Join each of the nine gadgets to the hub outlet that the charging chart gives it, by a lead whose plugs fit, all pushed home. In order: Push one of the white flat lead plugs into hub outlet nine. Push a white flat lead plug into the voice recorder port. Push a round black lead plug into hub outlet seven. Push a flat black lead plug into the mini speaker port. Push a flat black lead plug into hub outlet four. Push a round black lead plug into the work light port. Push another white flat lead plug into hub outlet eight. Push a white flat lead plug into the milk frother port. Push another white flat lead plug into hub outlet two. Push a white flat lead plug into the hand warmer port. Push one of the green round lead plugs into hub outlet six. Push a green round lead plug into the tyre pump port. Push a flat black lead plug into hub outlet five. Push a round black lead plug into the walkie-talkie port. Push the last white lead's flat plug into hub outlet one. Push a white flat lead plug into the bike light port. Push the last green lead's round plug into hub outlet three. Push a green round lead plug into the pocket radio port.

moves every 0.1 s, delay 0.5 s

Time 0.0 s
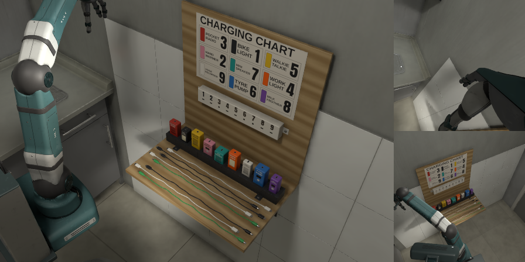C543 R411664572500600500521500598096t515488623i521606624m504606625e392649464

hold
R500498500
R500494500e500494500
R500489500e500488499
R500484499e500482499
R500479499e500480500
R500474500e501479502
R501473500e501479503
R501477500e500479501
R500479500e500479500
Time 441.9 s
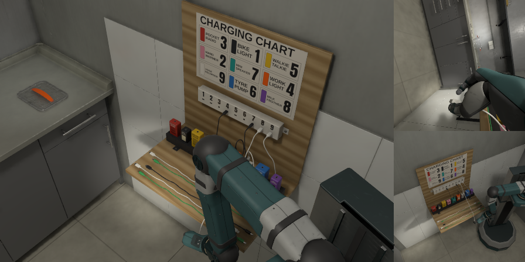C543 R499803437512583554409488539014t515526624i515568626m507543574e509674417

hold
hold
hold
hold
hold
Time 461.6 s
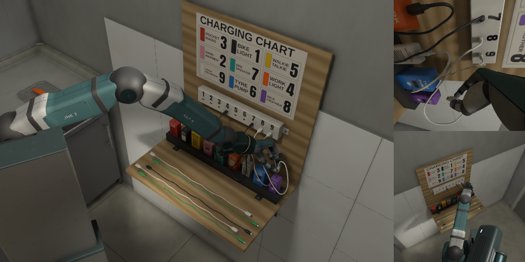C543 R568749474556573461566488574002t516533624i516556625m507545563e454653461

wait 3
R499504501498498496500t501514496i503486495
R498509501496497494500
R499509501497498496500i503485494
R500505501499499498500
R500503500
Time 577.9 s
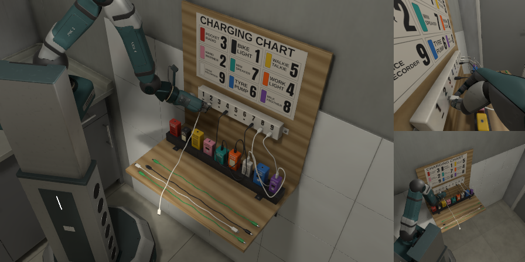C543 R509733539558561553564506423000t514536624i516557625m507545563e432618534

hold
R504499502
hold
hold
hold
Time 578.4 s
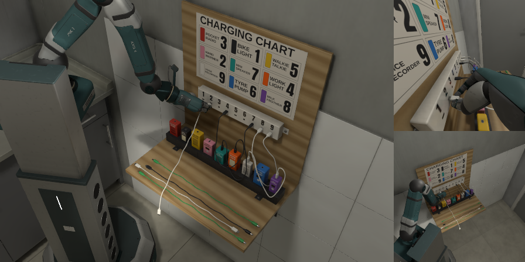C543 R510733539558561553564506423000t514536623i516557625m507545563e432618534

hold
hold
hold
R503500502t507519493i504480492
R502500502t507518493i504481492
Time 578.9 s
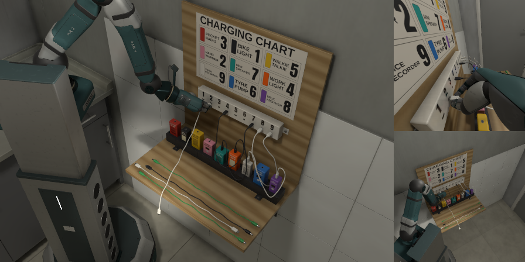C543 R510733539558561553564506423000t514536624i516557625m507545563e432618534

R501500501t506517494i501481492
R499500501t501516494
hold
R499500501t502517494i504482493
hold
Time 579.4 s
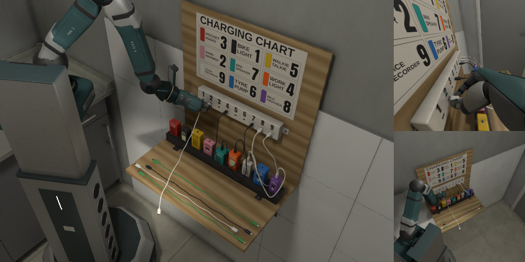C543 R509733539558561553564506423000t515536624i518557625m507545563e432618534

hold
Rt503515495i500482493
hold
hold
hold
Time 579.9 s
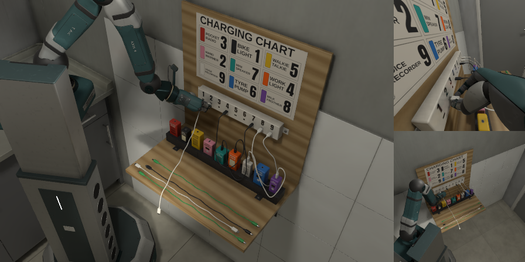C543 R509733540559561553564505423000t514536624i516557625m507545563e432618534

hold
hold
R501501501500500500500t504519493i503481492
Rt505521493i504479491
R501501501t505521492
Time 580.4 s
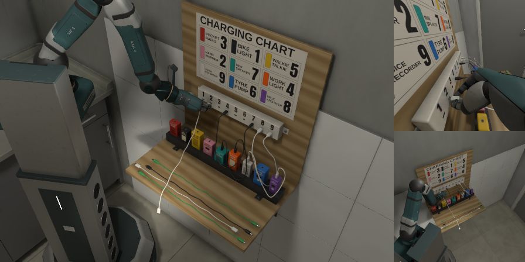C543 R509733540559561553564505423000t514535624i516557626m507545563e432618534

R502501502
hold
R502501502500500500500
hold
hold
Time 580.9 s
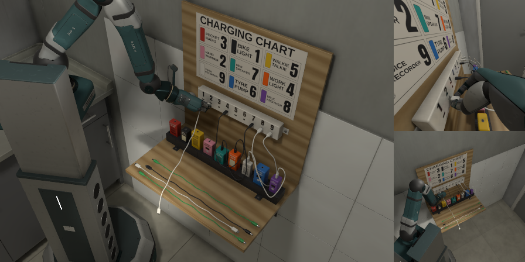C543 R509733540559561553564506423000t514536624i516557626m507545563e432618534

hold
hold
hold
R502500501t505519493i504480491
R501500500
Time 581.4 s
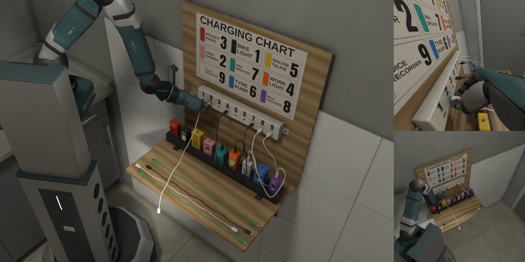C543 R509733540558561554564506424000t514536624i516557626m507545563e432618534

Rt505517494i503481492
R501501499i503482493
hold
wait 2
Rt504516494i503483493
hold
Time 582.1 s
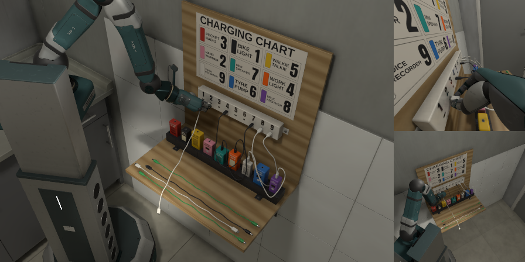C543 R509733540559561554564506423000t514536624i516557625m507545563e432618534

hold
hold
hold
hold
R502500499
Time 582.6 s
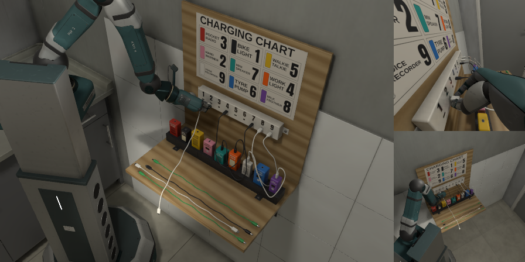C543 R509733540559561553564506423000t514535624i516557625m507545563e432618534

hold
hold
R502500499500500500500
hold
hold
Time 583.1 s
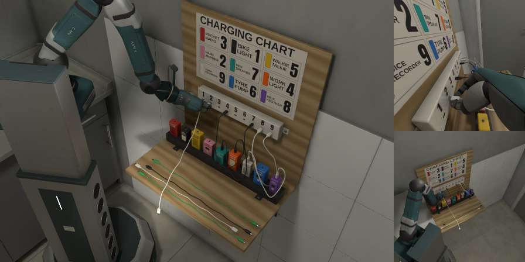C543 R509733540559561553564506423001t514535624i516557625m507545563e432618534

hold
hold
hold
R502501500t506520493i503482492
Ri503481492
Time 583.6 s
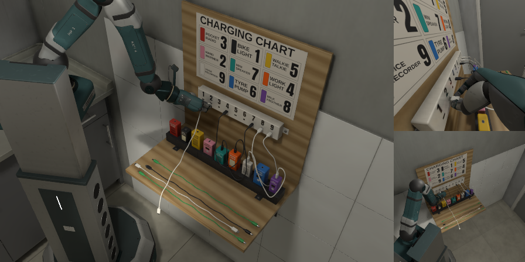C543 R510733540559561553564506423001t513535624i516556625m507545563e432618534

R502500501
hold
R503500501
Rt506521492
hold
hold
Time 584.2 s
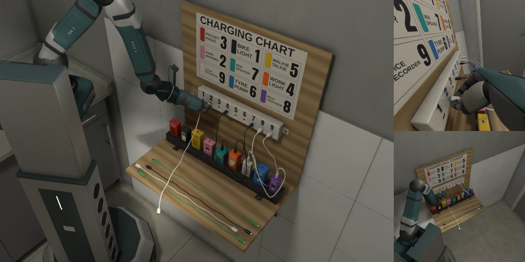C543 R510733540559561553564506423000t514535624i516556625m507545563e432618534

hold
hold
hold
R503500502t507527488i505474487
Rt508529487i506472486
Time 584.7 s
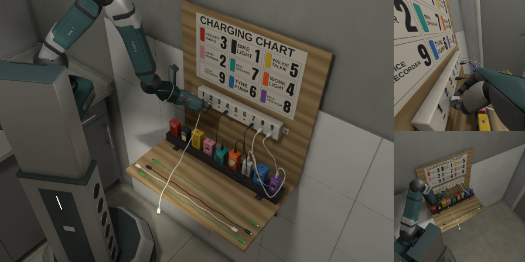C543 R510733540558561553564506423000t514535624i516557625m507545563e432618534

hold
R503501502
R503501502500500500500
R504500503
hold
